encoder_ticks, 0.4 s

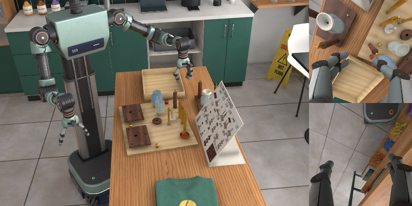R joints 10 8 104 8 -114 -88, 457 -274 116, 0 0 -100, 0 100 0, 126, tips 0 -75 146, 12 74 147, -12 74 147. L joints 8 56 102 57 -104 98, 438 477 211, 0 1 -100, -2 -100 -1, 56, tips 0 37 145, 12 -36 146, -12 -36 146. Torso joints 809. Base. Camera 1867 -646 1230, -71 45 -55, 56 83 -4
2163,2137,3230,2144,753,1047,126,0,-75,146,12,74,147,-12,74,147,2139,2682,3204,2698,864,3167,56,0,37,145,12,-36,146,-12,-36,146,809,0,0,2048

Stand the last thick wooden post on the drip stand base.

2163,2136,3230,2144,753,1047,126,0,-75,146,12,74,147,-12,74,147,2118,2561,3270,2589,820,3153,57,0,38,145,12,-37,146,-12,-37,146,809,0,0,2048
